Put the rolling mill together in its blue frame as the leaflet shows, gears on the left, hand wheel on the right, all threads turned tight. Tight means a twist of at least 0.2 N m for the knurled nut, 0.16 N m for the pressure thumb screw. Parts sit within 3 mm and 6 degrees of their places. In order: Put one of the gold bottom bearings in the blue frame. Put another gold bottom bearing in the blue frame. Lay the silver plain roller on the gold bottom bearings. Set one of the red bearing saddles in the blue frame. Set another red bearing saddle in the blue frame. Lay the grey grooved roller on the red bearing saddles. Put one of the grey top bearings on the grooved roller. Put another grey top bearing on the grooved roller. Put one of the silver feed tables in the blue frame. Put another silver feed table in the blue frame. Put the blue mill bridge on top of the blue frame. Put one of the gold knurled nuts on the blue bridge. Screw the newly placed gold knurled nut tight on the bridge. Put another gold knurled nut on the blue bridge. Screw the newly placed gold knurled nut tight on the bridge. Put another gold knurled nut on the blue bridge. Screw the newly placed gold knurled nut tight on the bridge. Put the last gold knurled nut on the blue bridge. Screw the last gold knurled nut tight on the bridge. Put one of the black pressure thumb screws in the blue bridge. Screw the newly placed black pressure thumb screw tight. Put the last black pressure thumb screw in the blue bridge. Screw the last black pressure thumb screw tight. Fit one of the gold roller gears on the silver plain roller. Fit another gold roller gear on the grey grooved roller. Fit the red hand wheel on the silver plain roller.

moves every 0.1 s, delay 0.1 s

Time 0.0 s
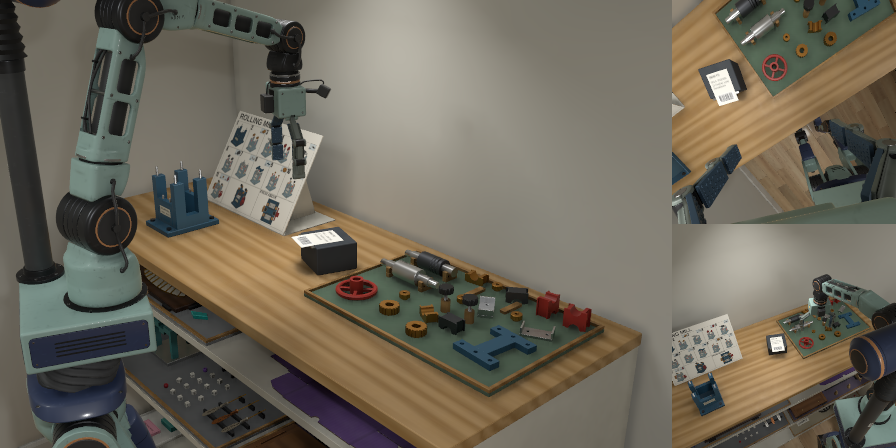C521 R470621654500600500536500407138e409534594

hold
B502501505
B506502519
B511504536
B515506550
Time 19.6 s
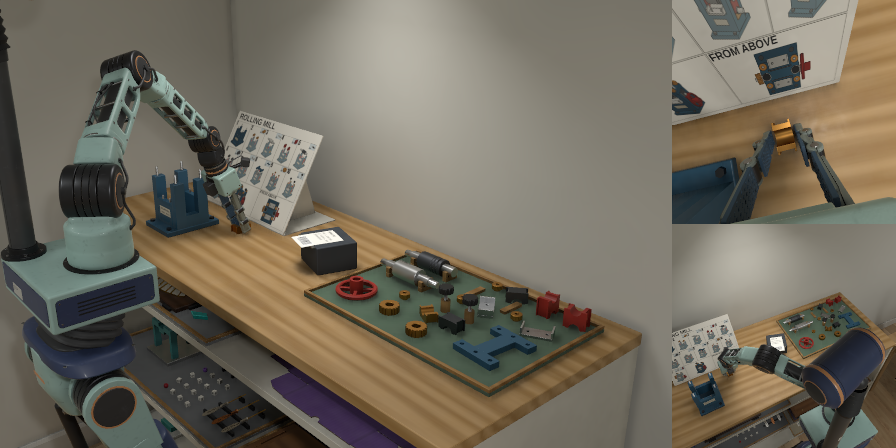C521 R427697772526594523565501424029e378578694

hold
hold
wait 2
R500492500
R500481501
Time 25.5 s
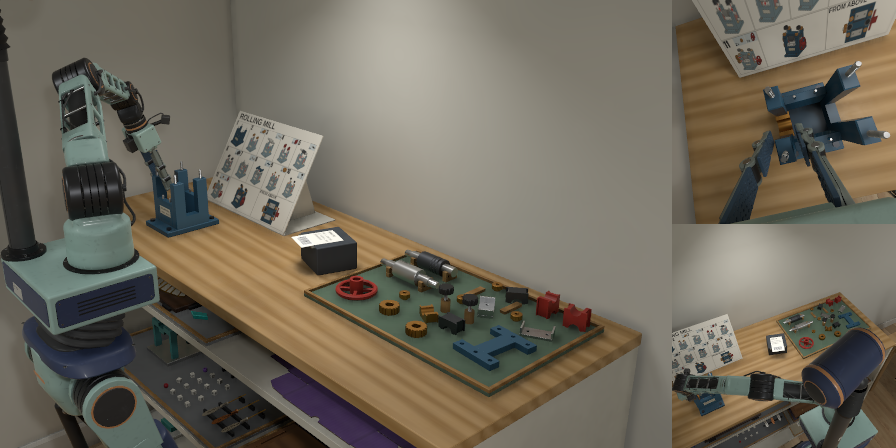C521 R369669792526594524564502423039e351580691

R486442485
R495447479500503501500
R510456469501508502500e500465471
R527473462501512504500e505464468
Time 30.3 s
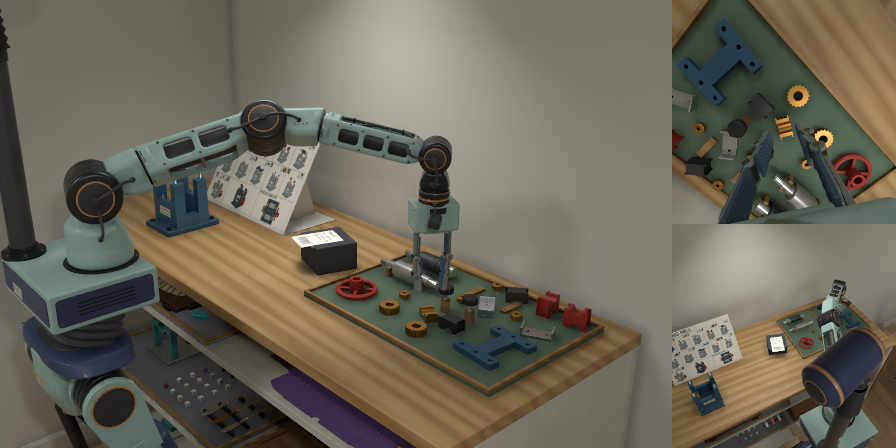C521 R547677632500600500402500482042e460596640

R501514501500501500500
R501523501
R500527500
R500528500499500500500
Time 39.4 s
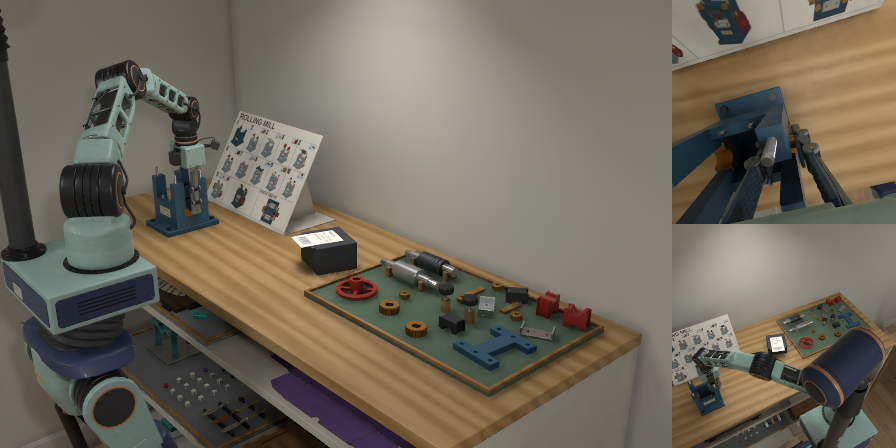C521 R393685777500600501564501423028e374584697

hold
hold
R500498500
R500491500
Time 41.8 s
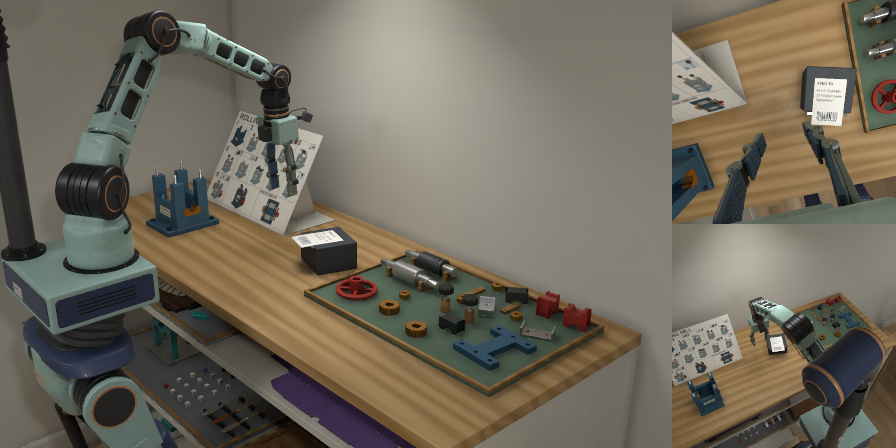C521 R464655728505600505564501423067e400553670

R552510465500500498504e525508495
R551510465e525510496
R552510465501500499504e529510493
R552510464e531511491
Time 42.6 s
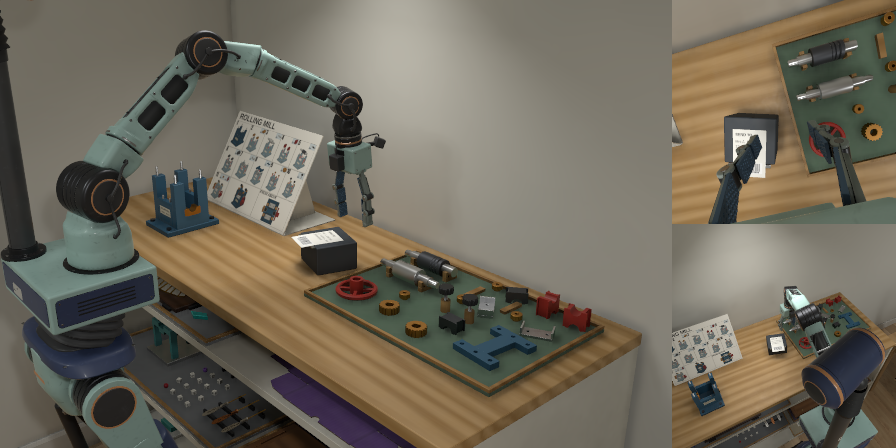C521 R513665695508599507564500423085e430565661

R548510467501500498503
R543508471501500498500
R535506476
R525505483
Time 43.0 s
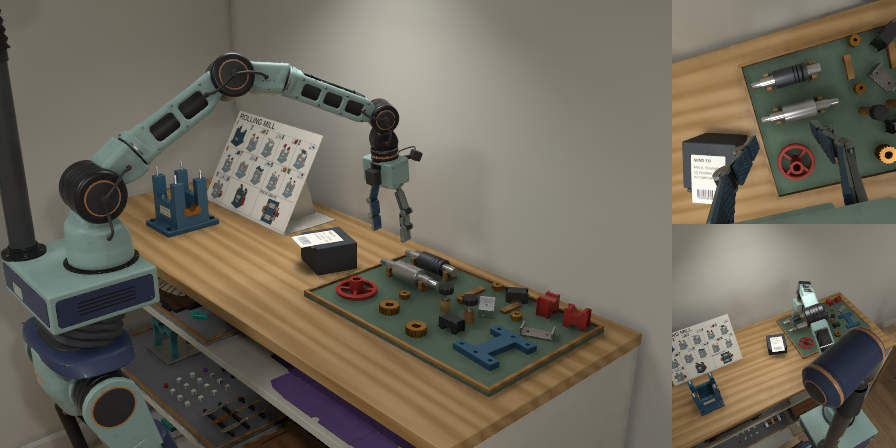C521 R532668682509599508564500423088e444575655

R517504489
R510502494
R506501497501500499500
hold
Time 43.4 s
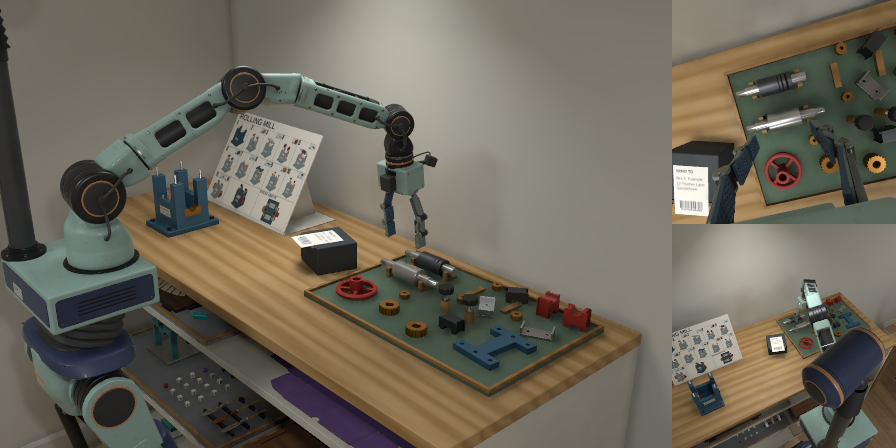C521 R537670679510599509564501423088e448579652

hold
hold
R500500500
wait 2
R500506500
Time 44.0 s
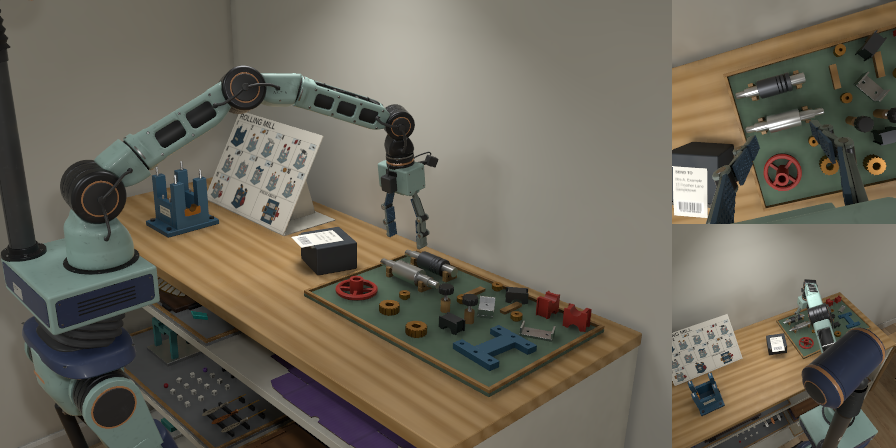C521 R537670679510599509564501423088e448579652

R501514501
R502522501499501499500
R502527502
R502528502500500500500
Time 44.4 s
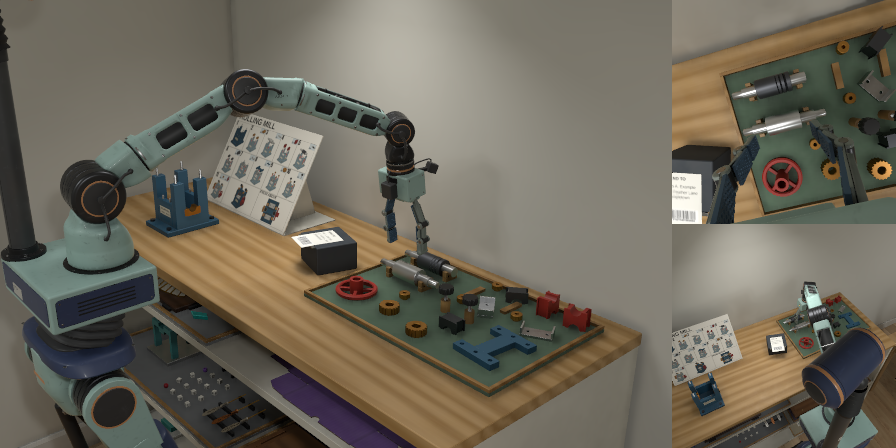C521 R538677679511599508564499423088e449583654

R503526502
R502519501
R501512501
hold
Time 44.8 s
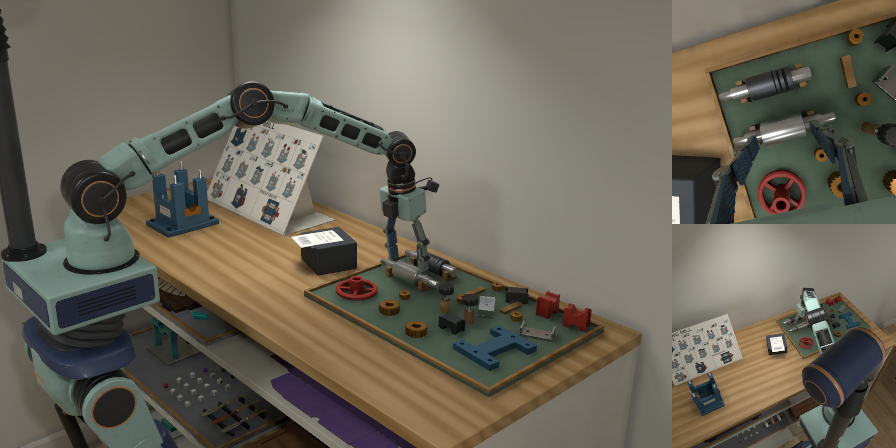C521 R539686680511599509564500423088e451588654

R500502500
hold
R500500500500500500476
R500500500
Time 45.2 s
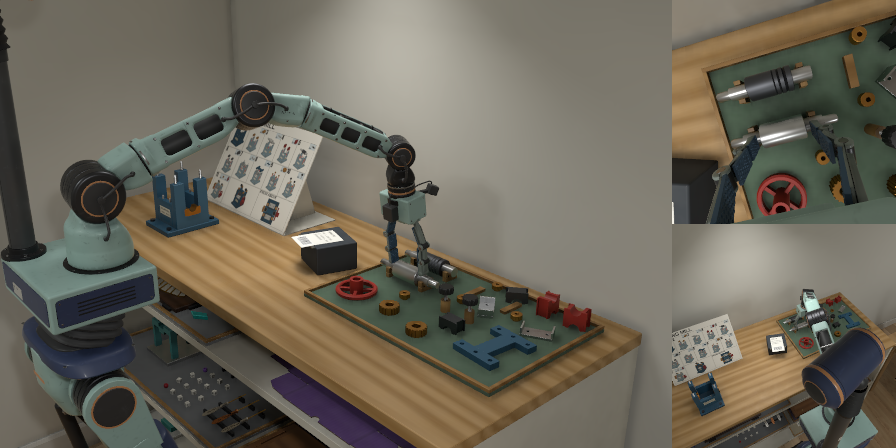C521 R539687680511599509564500423085e451588654

hold
hold
hold
hold
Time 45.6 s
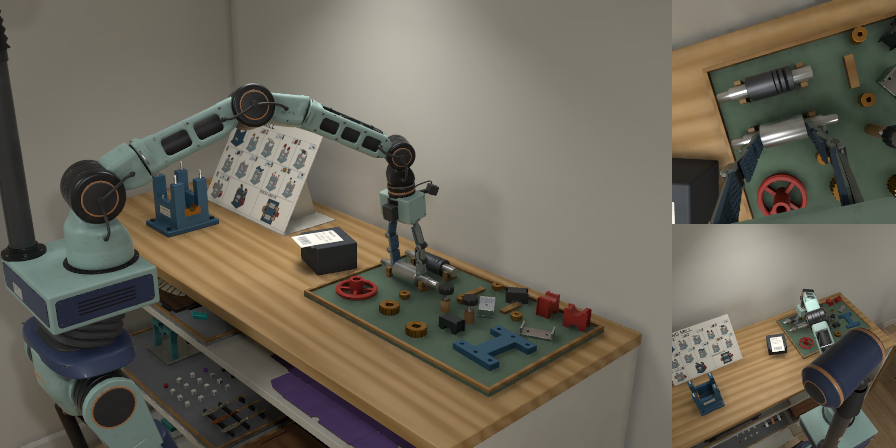C521 R539687680511599509564500423074e451588654

R500495500
R500488500
R500477501
R500464500
R500455501
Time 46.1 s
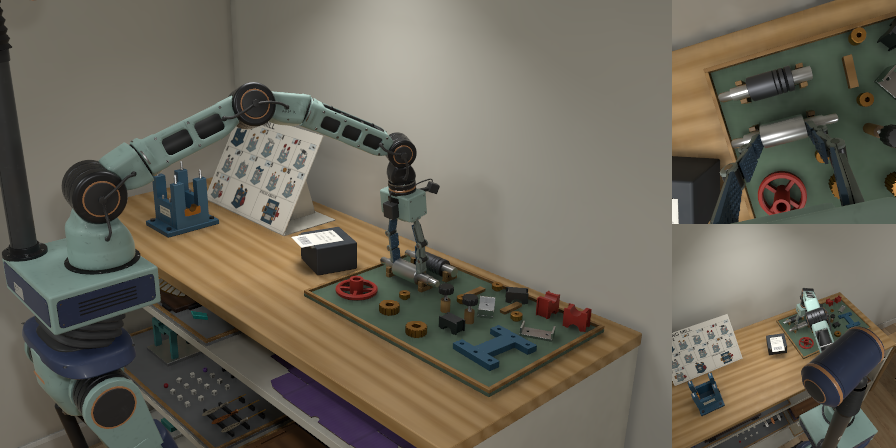C521 R539683680510599508564500423074e450585654

R500450501
R500454501e493485499
R500463499
R500477500
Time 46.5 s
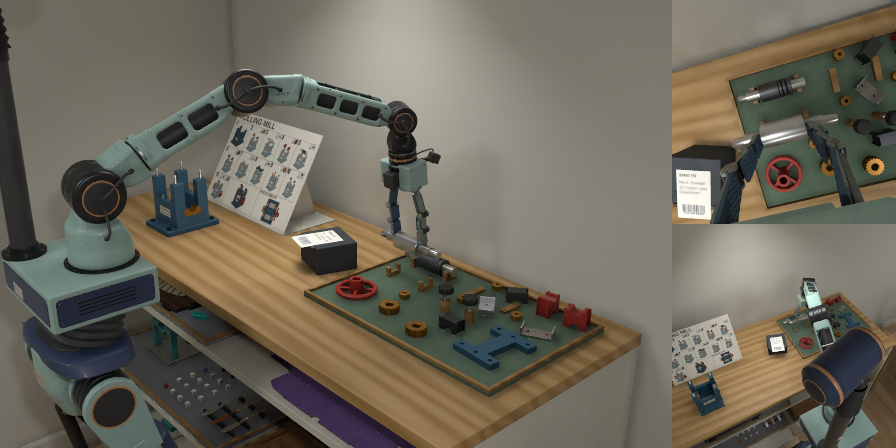C521 R539665680510599508564500423074e448579653

R500484500
R499490499
hold
hold
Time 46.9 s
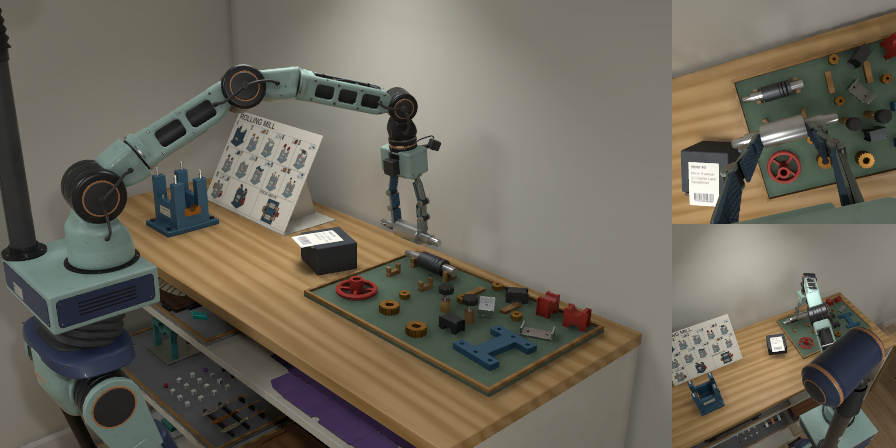C521 R539660680511599509564500423074e447578652

hold
R499496500 B500502500
B498509500
B496517500
B495524500
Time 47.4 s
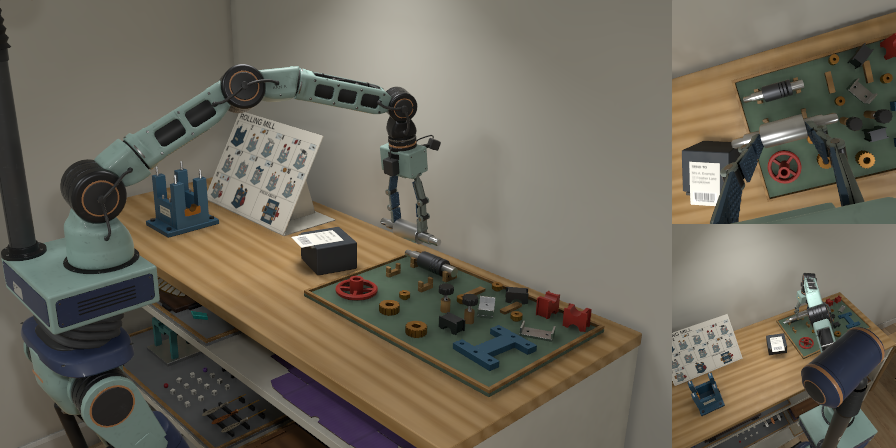C521 R537660682510599509564500423074e444578654

B494527500
B494525500
B496520500
B498513500
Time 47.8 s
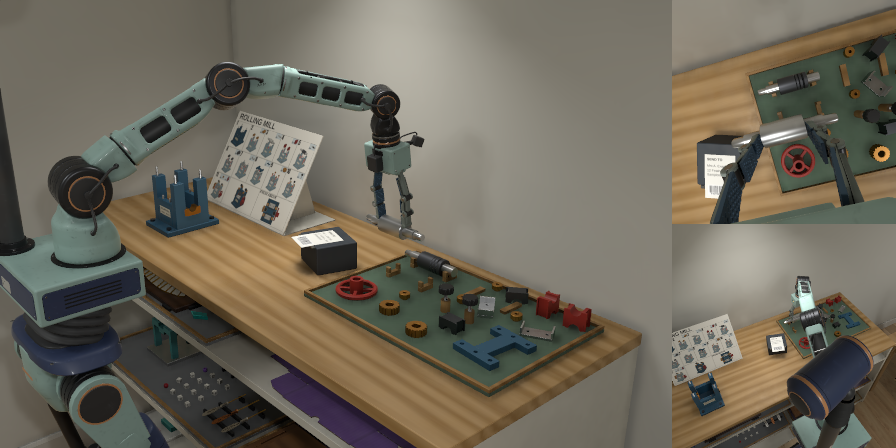C521 R528660689511599508564500423074e436578662

hold
R500496499501500500500
hold
hold
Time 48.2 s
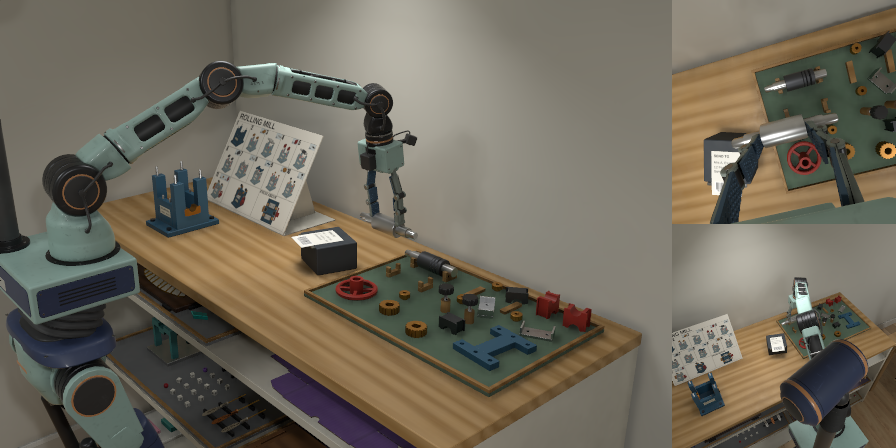C521 R526660691511599509564500423074e435578662

hold
hold
hold
R492494504
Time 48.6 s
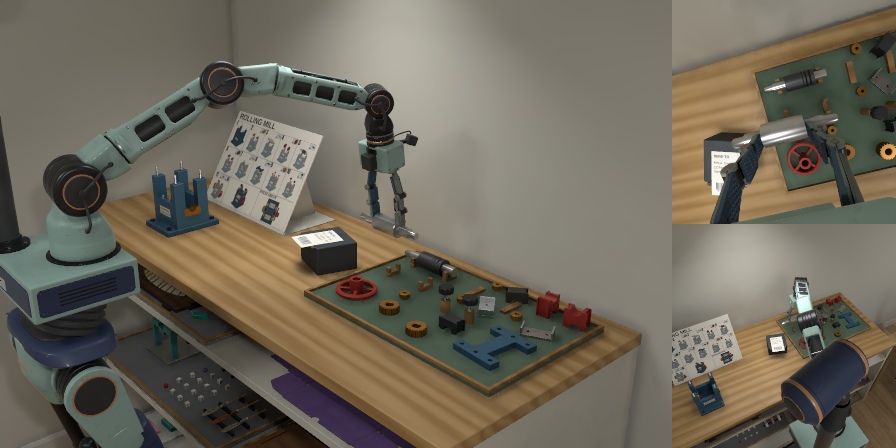C521 R527660691511599509564500423074e435578662

R483493510500500500500
R470490519
R459488527499500501500
R451486532
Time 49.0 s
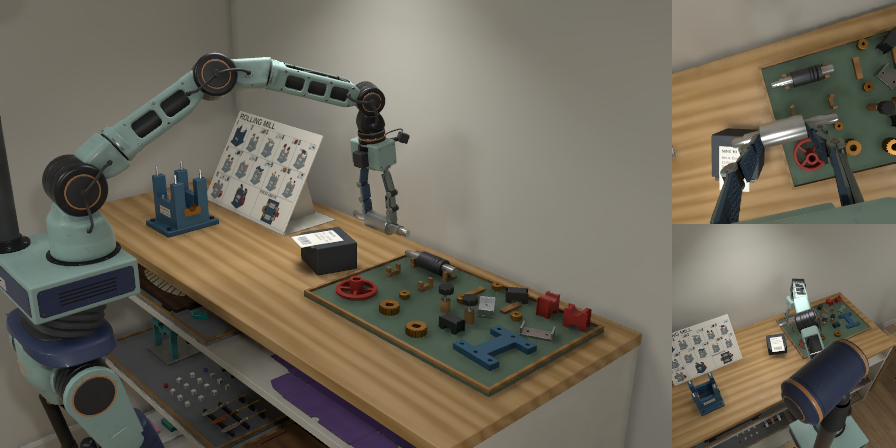C521 R518659697511599509564500423074e426569667

R448486533499500501500
R447486534499500501500
R448486533499500502500
R449487534
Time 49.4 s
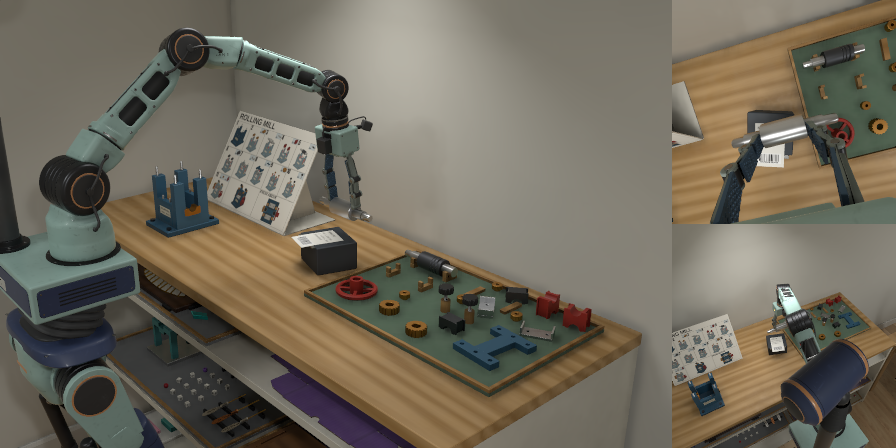C521 R495655712509599507563499423074e410559672

R449487533500499502500e469488511
R447487535499499502500e469490511
R447487534
R448487534499500501500
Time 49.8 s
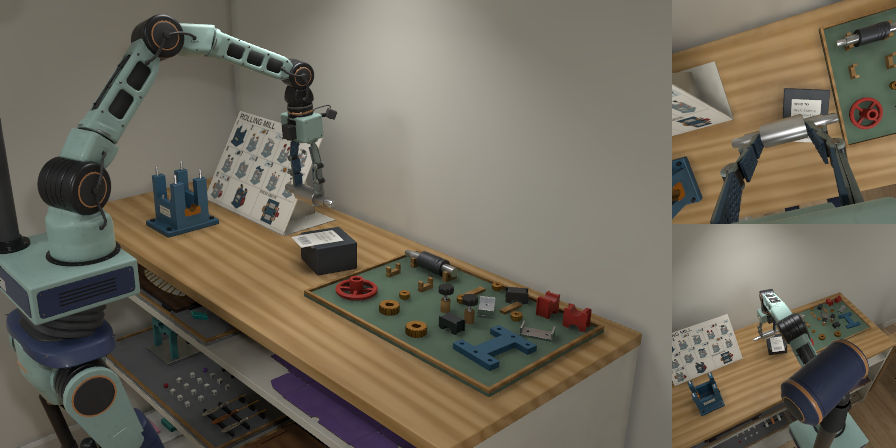C521 R472651727507600505564500423074e396554676

R449487533
R449487535500500501500
R447487534500500502500
R447486534
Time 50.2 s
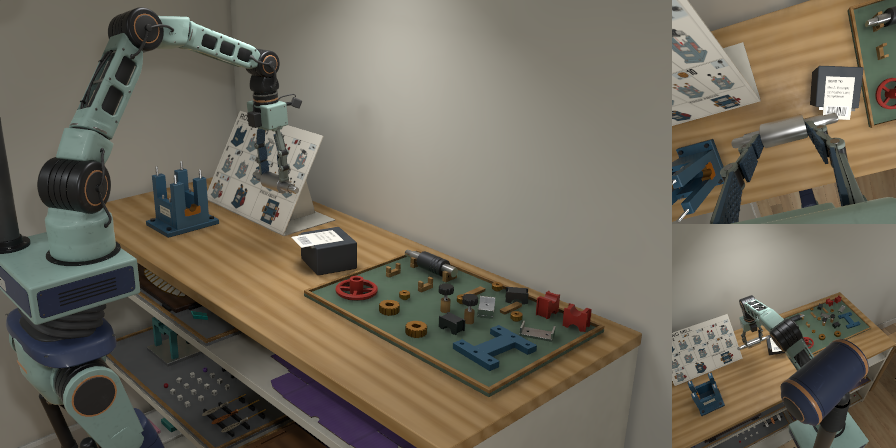C521 R449647742505600504564499423074e386552679

R448487534499500501500
R448488534
R448488535500499501500
R449487534500499502500e481510515
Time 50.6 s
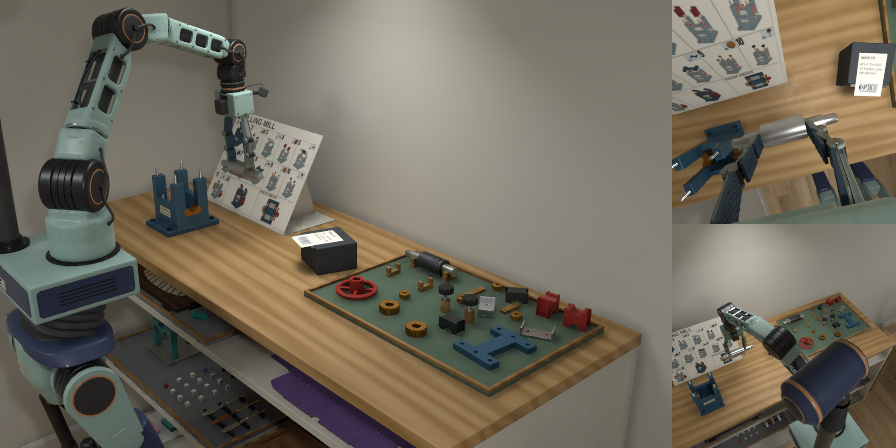C521 R429643756504600502563499423074e379553683

R449487534500500502500e481513517
R448488534500500501500e484513516
R448488534500500501500
R450490533500500501500
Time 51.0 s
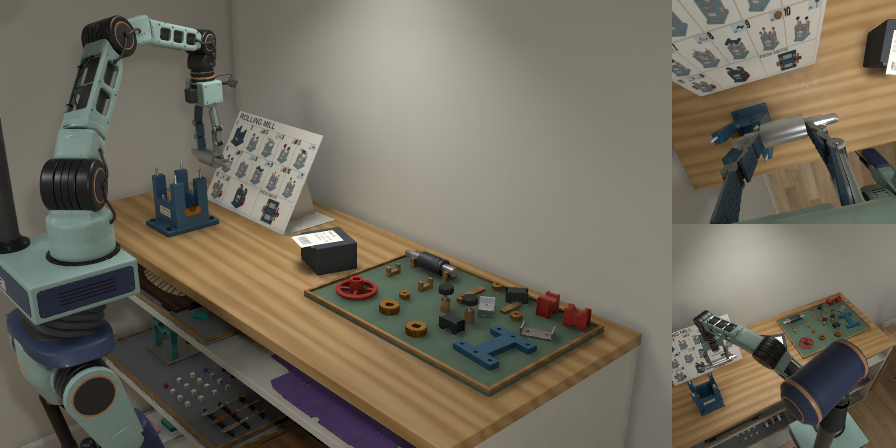C521 R403639773502600501564499423074e370561692

R451495532500500501500
R461507525
R475518516
R489520507
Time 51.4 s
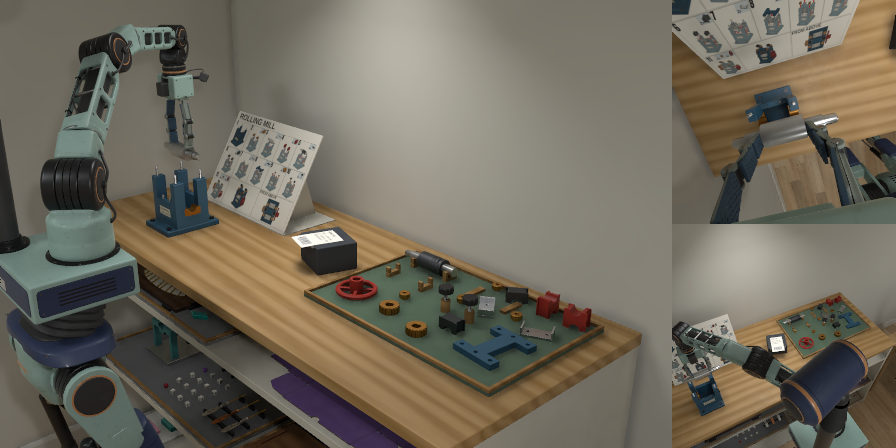C521 R385641785501600500564499423074e365571700

R497514502
R500507499500500501500
R500502499
hold
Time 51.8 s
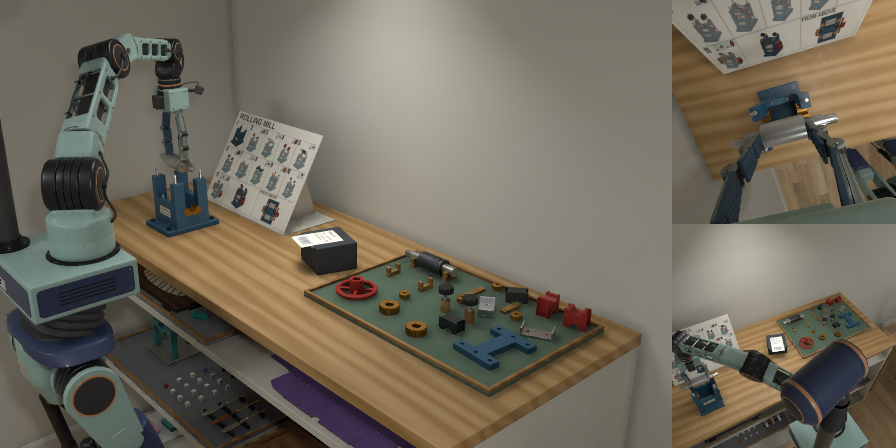C521 R383648786500600500564500423074e365572701

hold
hold
R500496499
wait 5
R500495498
hold
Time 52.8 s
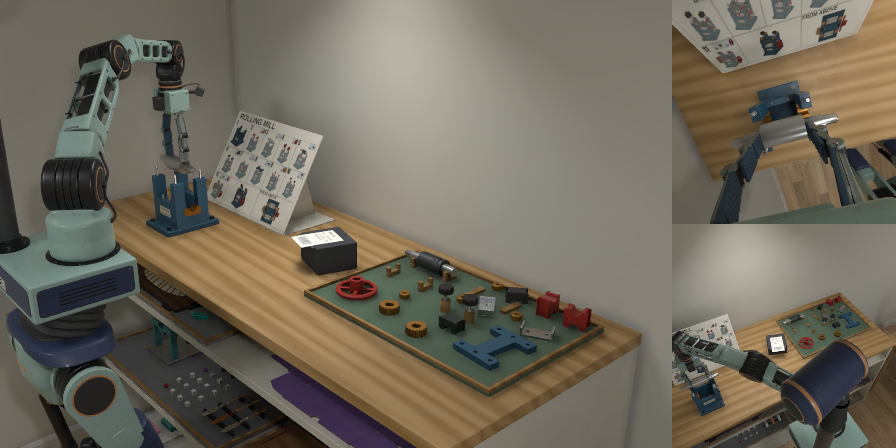C521 R383649786500600500564500423074e365572701

R500495498
R500495499
hold
R500494499
R500487498
R502479496500501500500
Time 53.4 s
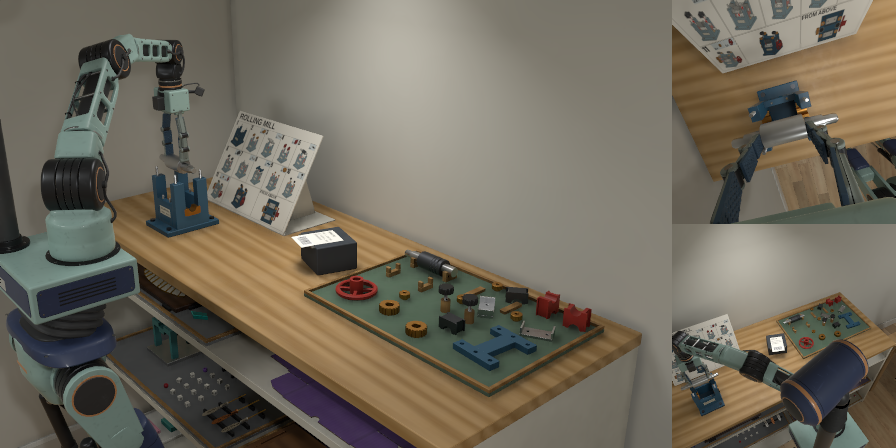C521 R383648786500600500564500423074e365572700

R513473487500507498500
R528473476500514497500
R540483465501519496500
R546496459501522495500e498471476
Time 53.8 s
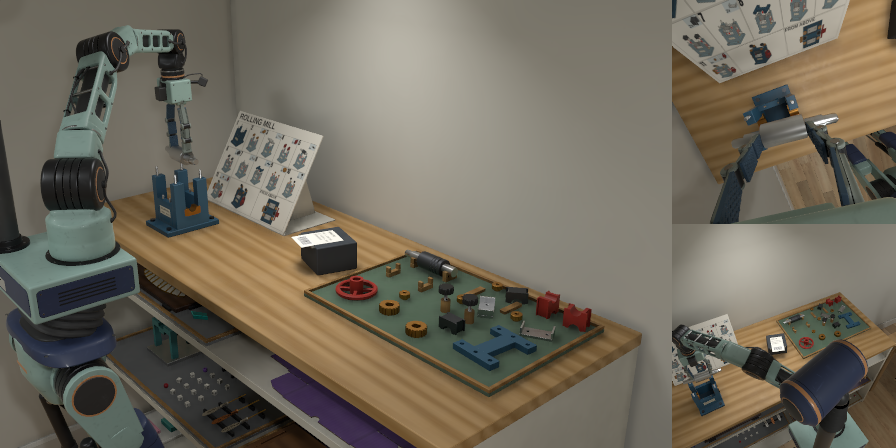C521 R389640781502600499555498416074e365566696

R547504457501524495500
R546505460501523495500
R544510461501522495500
R539516466502519496500
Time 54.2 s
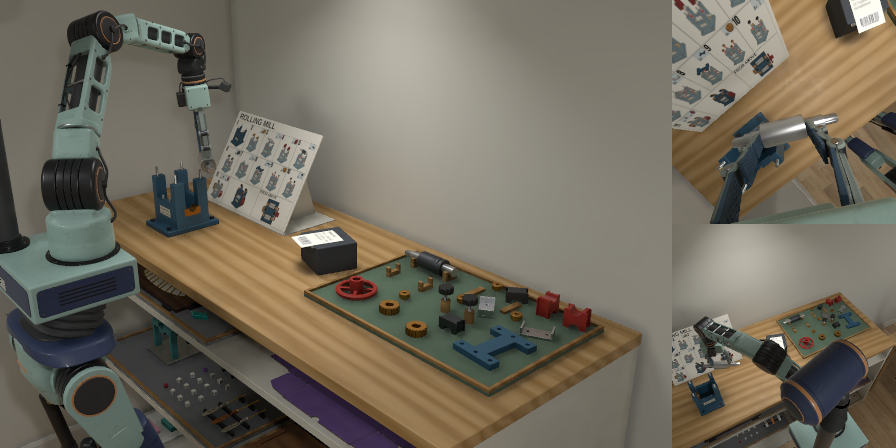C521 R412643761510599500518498402074e366553684

R527526475501513497500
R516534485500508498500
R506539494500504498500
R501541498
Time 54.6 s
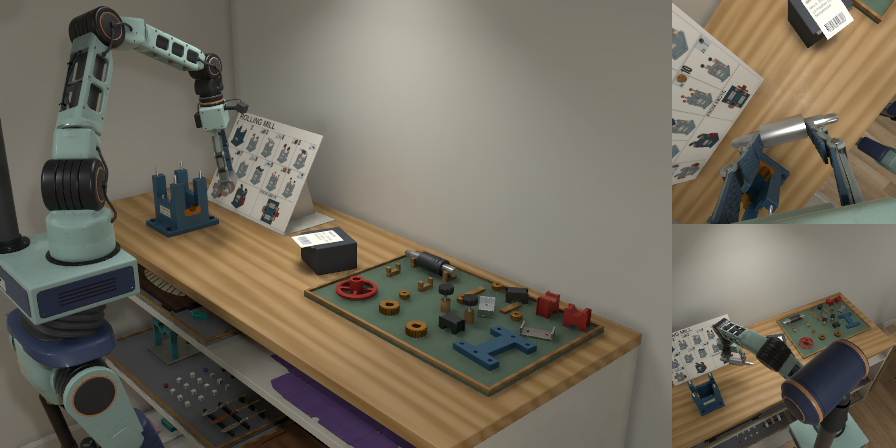C521 R423655752513599500501500400074e367553685

R499541499
R499541499e501519518
R499538499
R498534499
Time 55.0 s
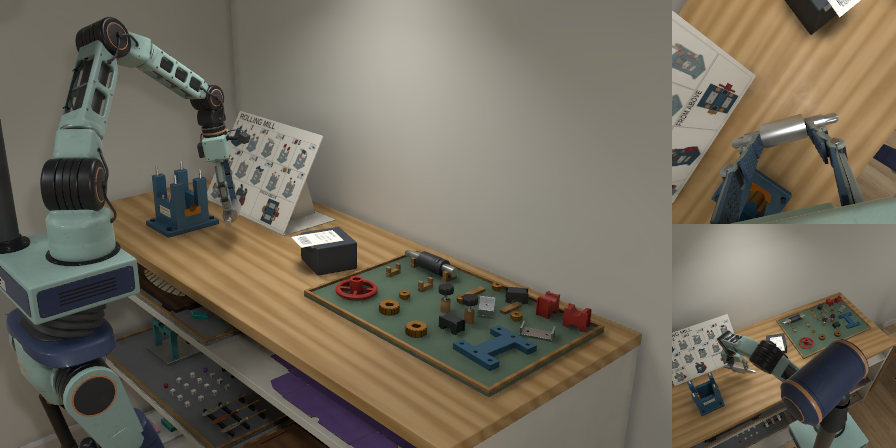C521 R423675752514599500499500400074e368560692

R499523499500500500500
R500512499
R500502499
R499497500
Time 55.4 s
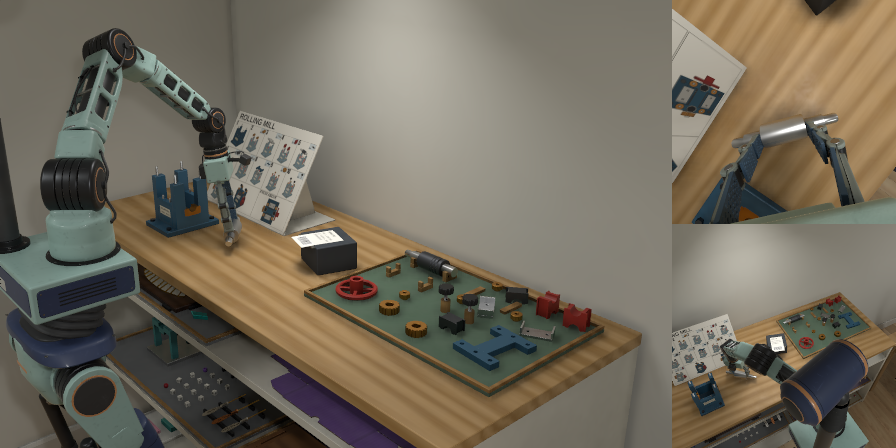C521 R423688752514599500499500400074e369567697

hold
hold
hold
R499499499
R499501499
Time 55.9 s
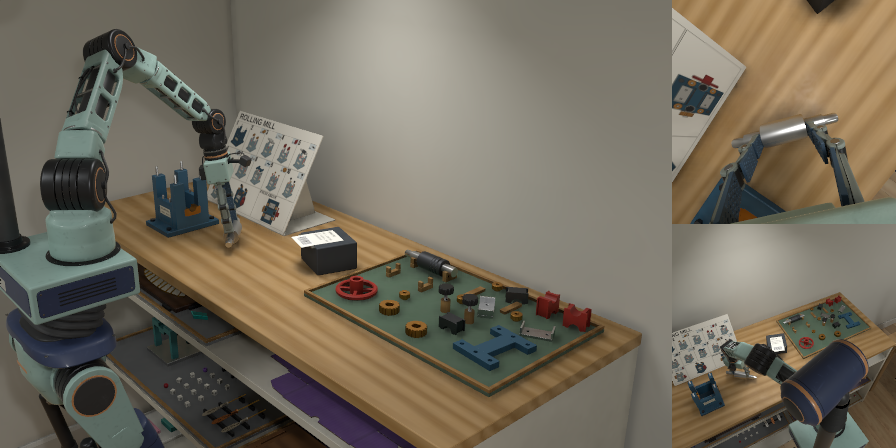C521 R423688752514599500499500400074e369567697

R500502499
R500501500
R500501500
R500501500
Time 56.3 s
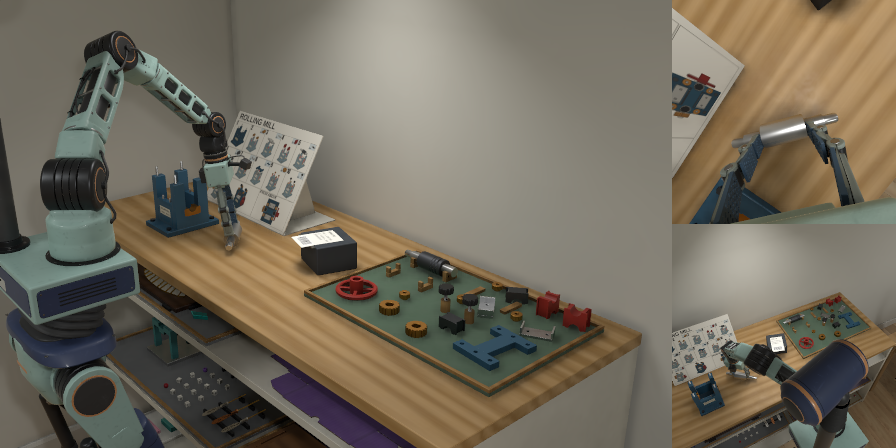C521 R423690752514599500499500400074e370568698

R499496499
hold
hold
R500496500
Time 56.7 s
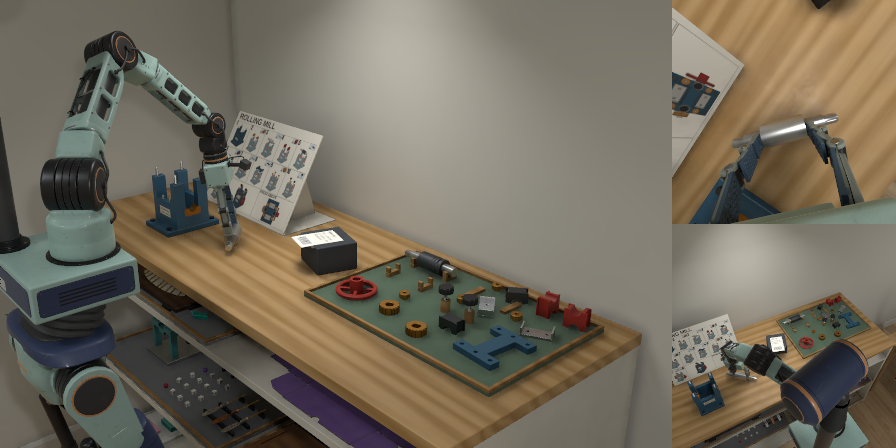C521 R423690752514599500499500400074e370568697

hold
hold
R500499499500500500512
hold
R500500499
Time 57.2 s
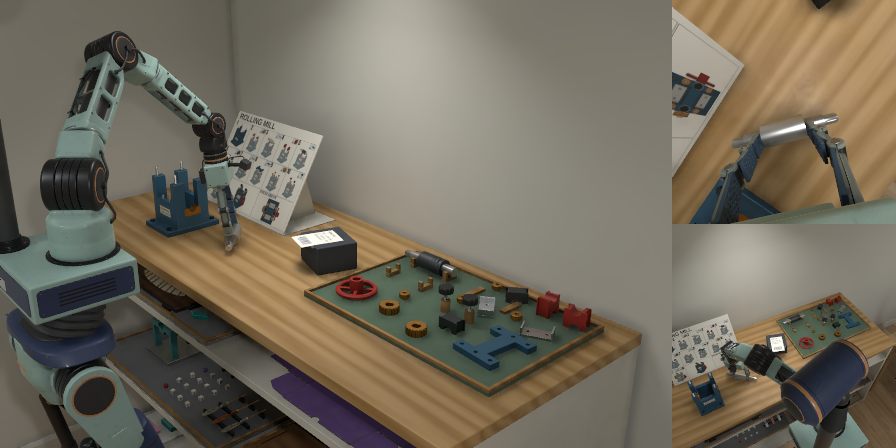C521 R423690752514599500499500400076e370568697

hold
hold
hold
hold
hold
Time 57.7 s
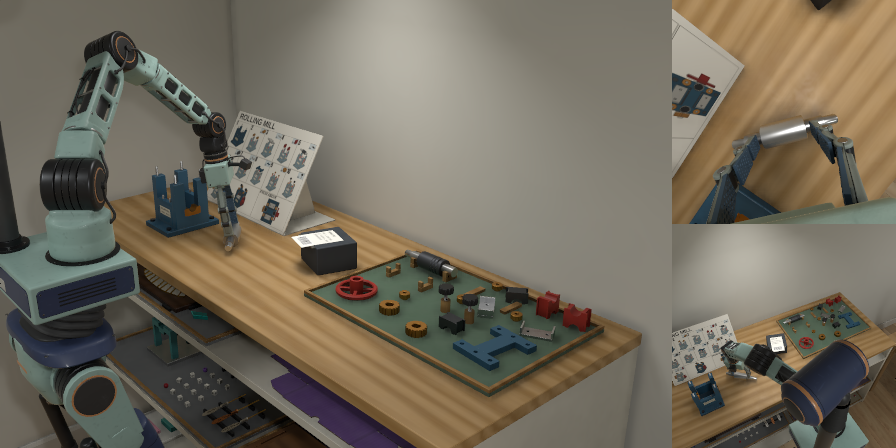C521 R423690752514599500499500400087e370568697

R499501500
R499501501
hold
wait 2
R502499500500500504500
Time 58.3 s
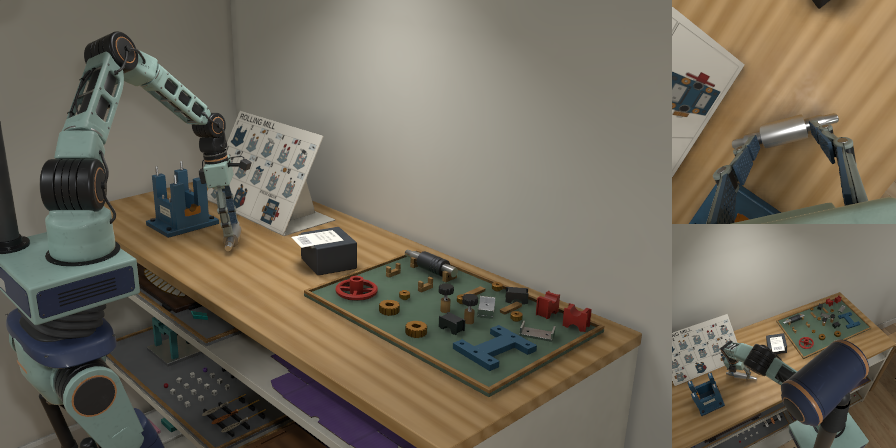C521 R423690752514599500499500400087e370568698

R503498500500500508500
R504498500500500509500
R502499500500500508500
R500500500500500505500
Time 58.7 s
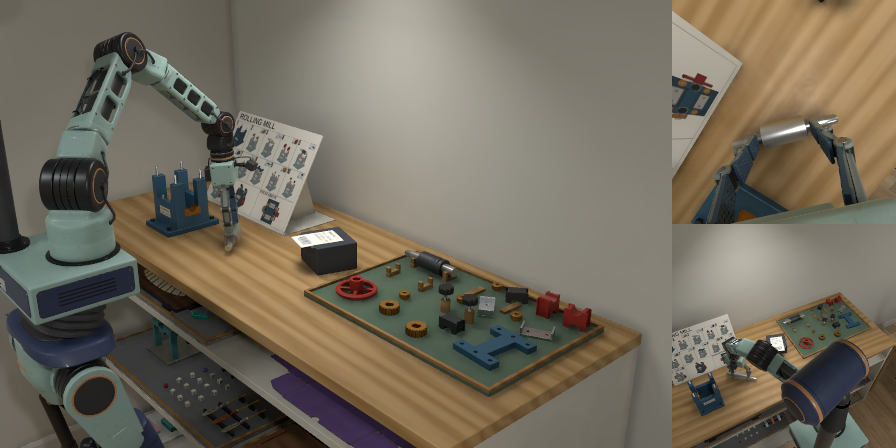C521 R424690752504600500499500400087e378569697

hold
hold
hold
hold
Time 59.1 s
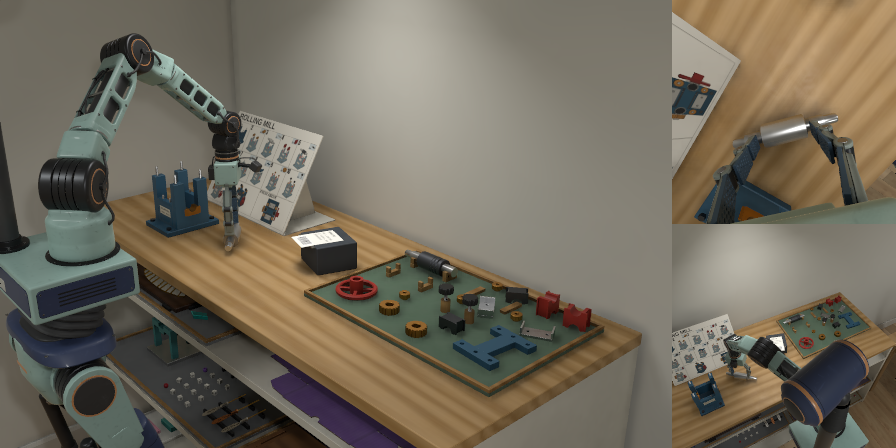C521 R424690752501600500499500400087e379569697

R500501499501500501500
R499502499501500501477
R499502499
hold
